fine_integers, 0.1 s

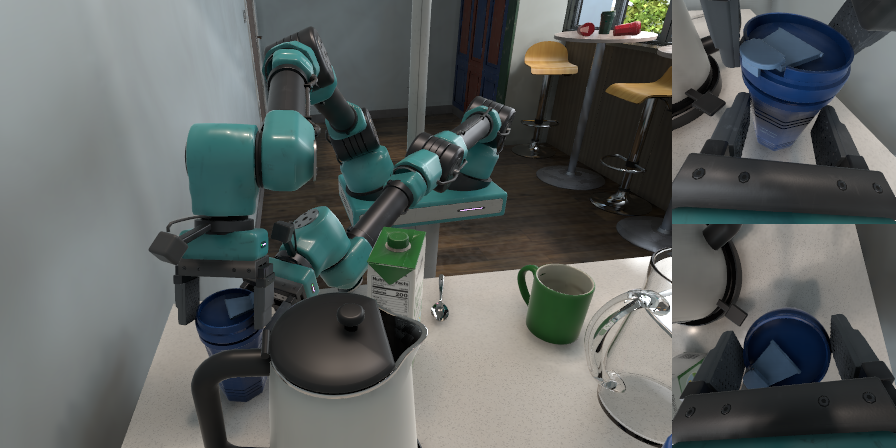R 808 -525 137, 40 -12 -91, -29 -96 0, 84. L 771 -501 80, 78 -59 -22, -61 -79 -1, 62. Camera 1231 -440 479, -87 12 -48, 16 99 -5
80804,-52521,13671,29824,-4377,6507,8381,77084,-50056,8010,20696,-7116,16601,6152

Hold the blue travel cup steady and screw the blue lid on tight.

80738,-52559,13571,29035,-6794,6340,8117,77112,-50035,8030,20693,-7100,16610,5555
